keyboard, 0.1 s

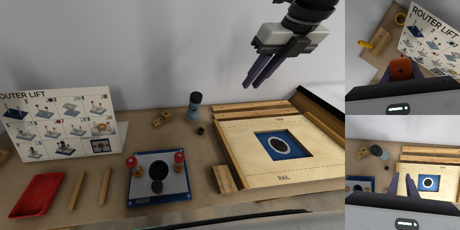R 268 213 345, 0 98 21, 100 0 1, 24. L -562 251 172, -21 96 17, 66 1 75, 42. Base. Head -6 47. Camera 513, 0 73 68, 100 0 0

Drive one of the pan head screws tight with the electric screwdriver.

L> d24 r4 s1 e4 x10
